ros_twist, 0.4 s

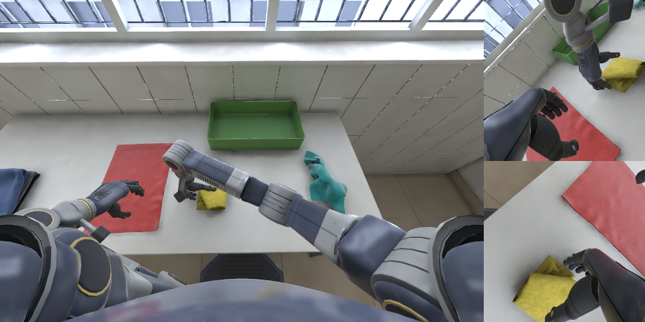R 361 151 839, 4 -56 -83, -7 83 -56, 90, tips 15 -5 125, 22 101 126, 4 100 127, -14 101 124, -30 96 107. L 286 342 938, 8 -2 -100, -95 30 -9, 52, tips 15 -13 124, 21 -80 125, 4 -80 125, -12 -81 122, -28 -83 109. Base. Head 0 58. Camera 101 2 1485, 53 0 -85, 0 -100 0

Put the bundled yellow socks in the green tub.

right_twist: {linear: {x: -0.004, y: 0.044, z: 0.017}, angular: {x: 0.08, y: 0.01, z: 0.00}}
right_gripper: {position: 0.096}
right_thumb: {thumb_x: 0.000, thumb_y: 0.003, thumb_z: 0.001}
right_index: {index_x: 0.000, index_y: 0.000, index_z: 0.000}
right_middle: {middle_x: -0.001, middle_y: 0.010, middle_z: -0.002}
right_ring: {ring_x: 0.002, ring_y: 0.005, ring_z: -0.001}
right_little: {little_x: 0.002, little_y: 0.010, little_z: -0.006}
left_twist: {linear: {x: 0.000, y: 0.000, z: 0.000}, angular: {x: 0.00, y: 0.00, z: 0.00}}
left_gripper: {position: 0.052}
left_thumb: {thumb_x: 0.000, thumb_y: 0.000, thumb_z: 0.000}
left_index: {index_x: 0.000, index_y: 0.000, index_z: 0.000}
left_middle: {middle_x: 0.000, middle_y: 0.000, middle_z: 0.000}
left_ring: {ring_x: 0.000, ring_y: 0.000, ring_z: 0.000}
left_little: {little_x: 0.000, little_y: 0.000, little_z: 0.000}
cmd_vel: {linear: {x: 0.000, y: 0.000}, angular: {z: 0.000}}
head: {pan: 0.00, tilt: 0.00}
